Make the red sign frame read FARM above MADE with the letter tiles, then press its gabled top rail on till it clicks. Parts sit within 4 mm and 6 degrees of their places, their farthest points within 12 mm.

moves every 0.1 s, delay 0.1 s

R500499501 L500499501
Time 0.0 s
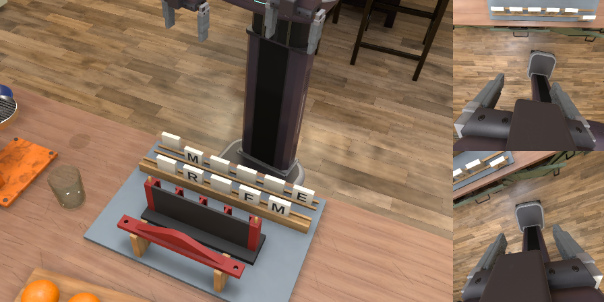C547 R478660500500600499417500556094e482550546 L539645466500600501417500556094e558540514

B504500497
B514500489
B527499478
B540498468
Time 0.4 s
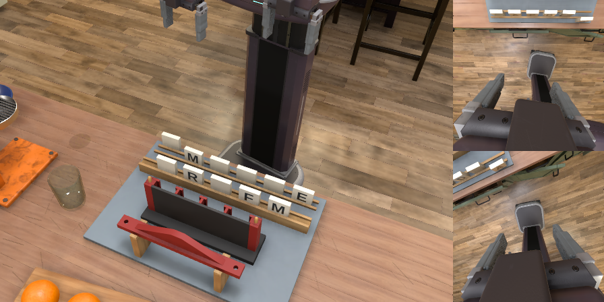C547 R476659500499600499419500558094e481550545 L536644464500600500418500558094e556540512

B550497461
B557496456
B559496454
B557496455
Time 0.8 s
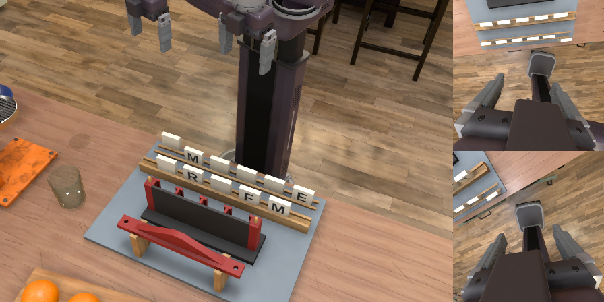C547 R450660487500600499427500568094e461550532 L505645444500600501427500568094e531540490

B551497459
B543498466
B531499475
B517499486
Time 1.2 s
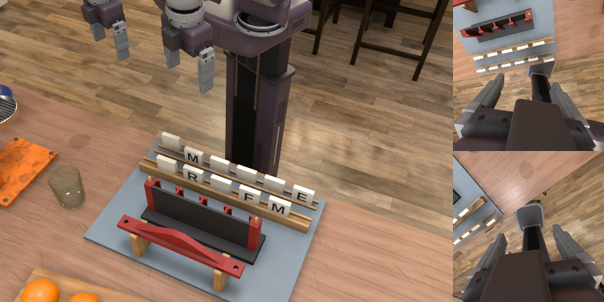C547 R432660482500600499434500575094e449550527 L482645434500600501434500575094e515540478

hold
hold
hold
hold
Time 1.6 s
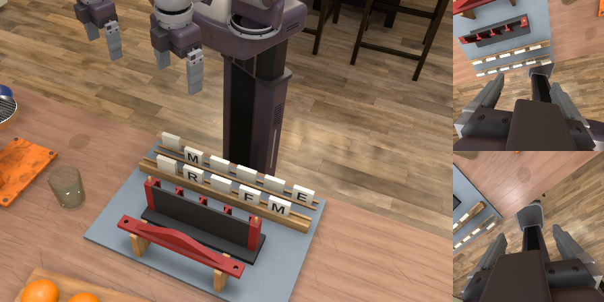C547 R430659483500600499435500576094e446550526 L480644434500600500435500576094e510540476

hold
hold
hold
hold
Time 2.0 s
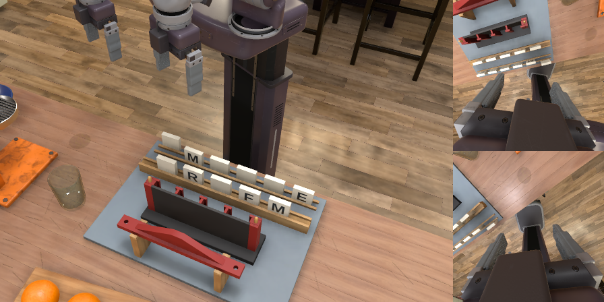C547 R429660482500600499435500576094e445550525 L479645433500600501435500576094e510540475

hold
hold
L506504498500500500460
L512510494500502500460
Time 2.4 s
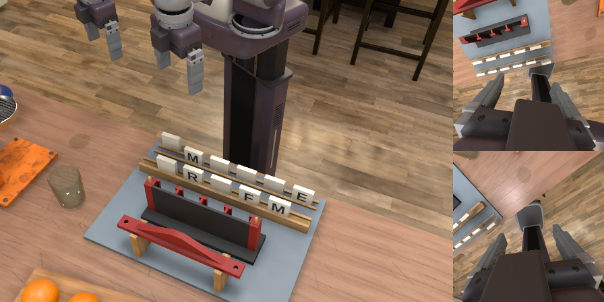C547 R430660482500600499435500576094e445550525 L480645433500600501435500576089e510540474

L524519488500508500460
L534527482500516500480
L543533479500523500500
L547536477499527499500
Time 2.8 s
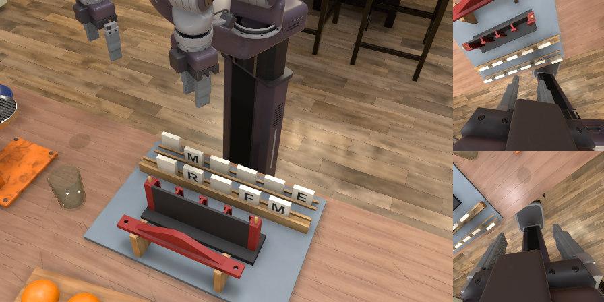C547 R429660482500600499435500576094e445550525 L492656426500600502451498587038e510543464

L548538476498529499500
L547539476499530499500
L546539477499531499500
L546540478499531499500
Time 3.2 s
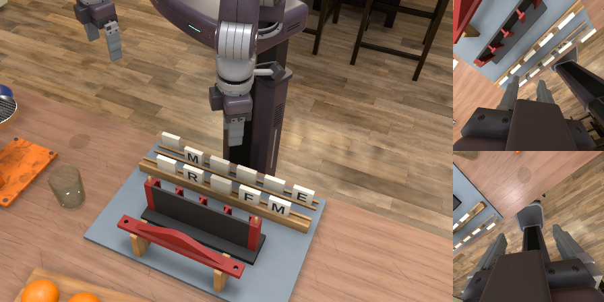C547 R430660482500600499435500576094e445550525 L511672415500600502492498600038e515553446

L546541478499530499500
L545542479499529499500
L540541481498525499500
L534539484498519499500
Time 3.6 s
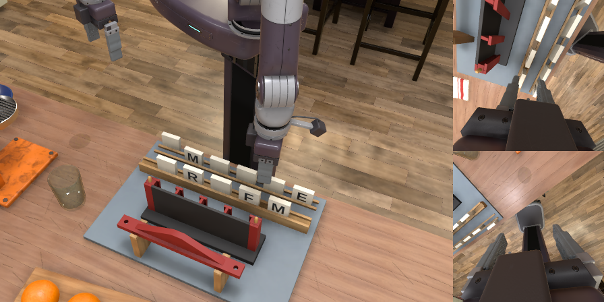C547 R430660482500600499435500576094e445550525 L528690405500600502532498595038e526567430

L522530490499511499500
L511520495499505499500
L504510499
hold
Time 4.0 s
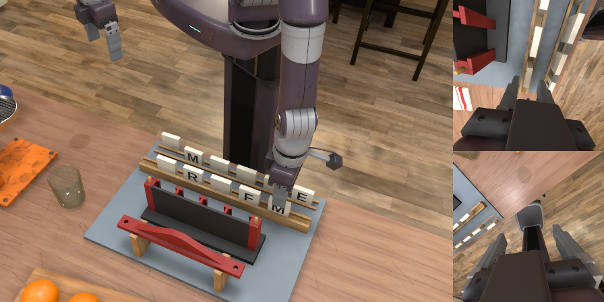C547 R430660482500600499435500576094e445550525 L534700402500600501541499591038e530576424

hold
hold
hold
hold
L500498501
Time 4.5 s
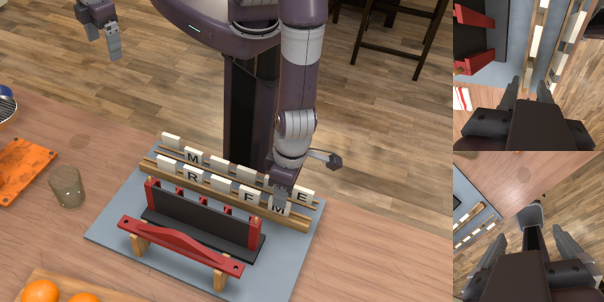C547 R430660482500600499435500576094e445550525 L534700402500600501541499591038e530576424

L500498502
L500498502
hold
hold
L498504501500501501500
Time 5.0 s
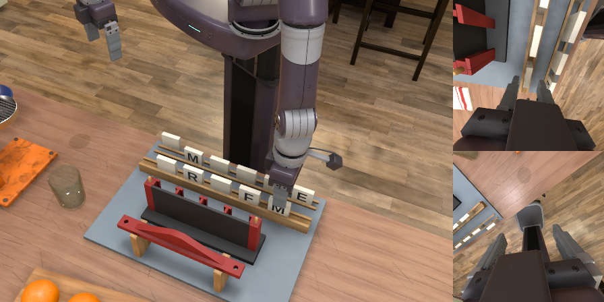C547 R430660482500600499435500576094e445550525 L534700402501600501541499591038e530576424

L497509502
L498511502499501501500
L499510501
L500508501
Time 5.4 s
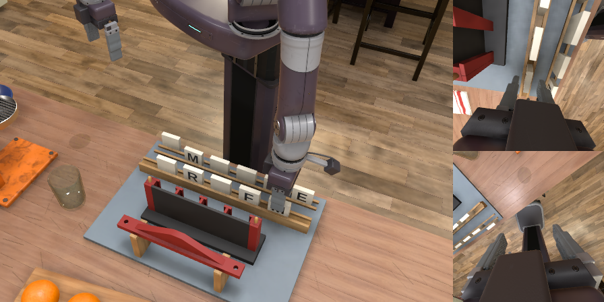C547 R430660482500600499435500576094e445550525 L534704402499600500542500591038e531579422

L500505501500500500462
L500502501
hold
hold
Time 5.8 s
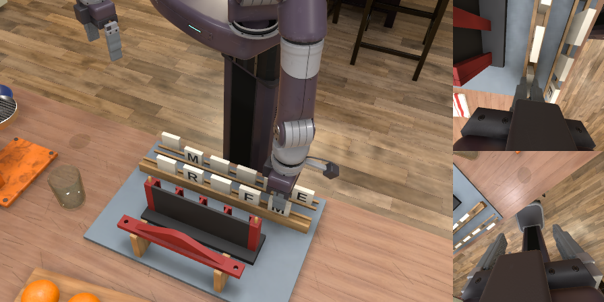C547 R430660482500600499435500576094e445550525 L534706402499600500542500591011e531581421

L500498502
L500492502
L499483501500496500500
L496475498500480500500
L493472497500461500500
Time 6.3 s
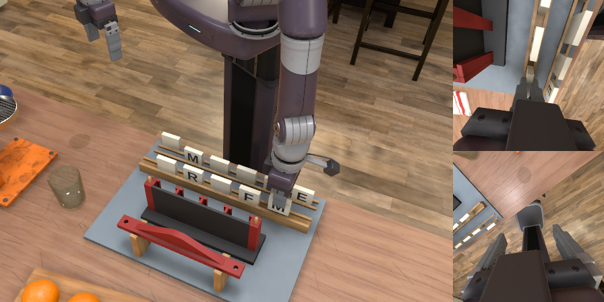C547 R430660482500600499435500576094e445550525 L534703402499600500541500591011e530578423

L491474495500448500500
L490478494501443500500
L489481492501441500500
L488482492500440501500
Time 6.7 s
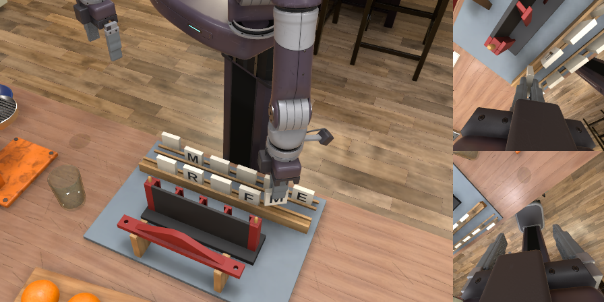C547 R430660482500600499435500576094e445550525 L529692399500600500465500594011e526570428

L487483491500440501500
L487483492500440501500
L486484491500441500500
L486485491500440500500
